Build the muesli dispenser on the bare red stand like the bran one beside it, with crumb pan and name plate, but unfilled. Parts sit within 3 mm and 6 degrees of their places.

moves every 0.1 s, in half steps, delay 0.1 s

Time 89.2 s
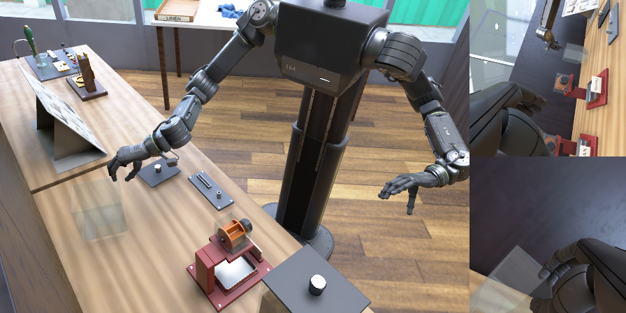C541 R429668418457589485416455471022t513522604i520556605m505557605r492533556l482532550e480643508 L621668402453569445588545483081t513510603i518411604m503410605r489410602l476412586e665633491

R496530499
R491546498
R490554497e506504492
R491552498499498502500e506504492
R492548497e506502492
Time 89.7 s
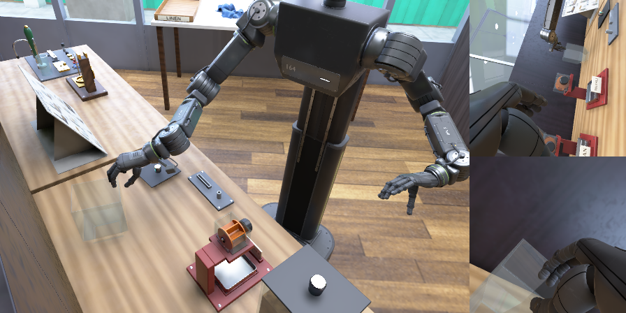C541 R428675418457589485416455471022t513522604i520556605m505557605r492533556l482532550e481644507 L621668402454569445588545483081t513510603i518411604m503410605r489410602l476412586e665633491

R493540500
R494532501500500500500
R497520500
hold
hold
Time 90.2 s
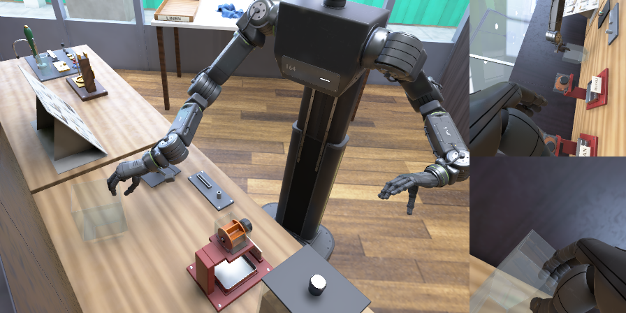C541 R427682417457589485416454470022t513522604i520556605m505557605r492533556l482532550e482644505 L621668402454569445588545483081t513510603i518411604m503410605r489410602l476412586e665632491

R502500501
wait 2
Rt500505500i500496500m500495500
hold
Rt500505500i500496500m500494500
Rt500504500i500495500m500494500
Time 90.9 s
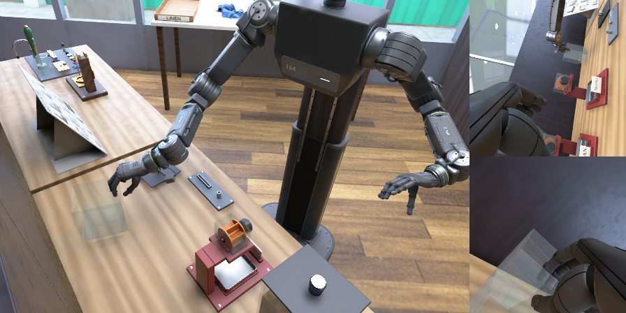C541 R427682417457589485416455470013t513527604i520553605m505552606r492533556l482532550e483644505 L621668402454569445588545483081t513510603i518411604m503410605r489410602l476412586e665632491

Rt500504500m500494500
Rt500504500i500495500m500494500
Rt500504500i500495500m500494500
Rt500504500i500495500m500499499
Rt499500500i500495500
